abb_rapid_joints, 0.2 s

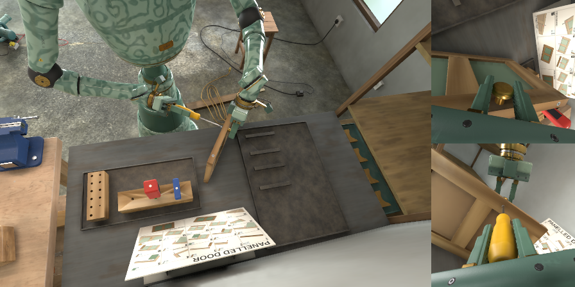R joints 1 33 -60 101 67 39 65, 364 -59 235, 86 50 2, 32 -58 75, 31. L joints 48 14 -57 74 75 -83 -82, 525 29 233, 22 -36 -91, 45 -79 42, 30. Torso joints 558. Base. Camera 743 -330 961, -27 34 -90, 62 78 11
T_ROB_R: MoveAbsJ [1.0,32.6,-60.3,101.1,66.9,39.4,65.2], vmax, fine, tool0;
T_ROB_R: g_MoveTo 30.6;
T_ROB_L: MoveAbsJ [47.9,14.5,-56.7,74.2,74.6,-82.6,-82.0], vmax, fine, tool0;
T_ROB_L: g_MoveTo 29.7;
Set_torso [558.1];
Set_base [0.0,0.0,0.0];

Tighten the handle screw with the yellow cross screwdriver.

T_ROB_R: MoveAbsJ [-2.8,30.8,-54.5,101.4,63.8,33.8,39.3], vmax, fine, tool0;
T_ROB_R: g_MoveTo 20.8;
T_ROB_L: g_MoveTo 0.3;
Set_base [0.0,-0.1,0.0];
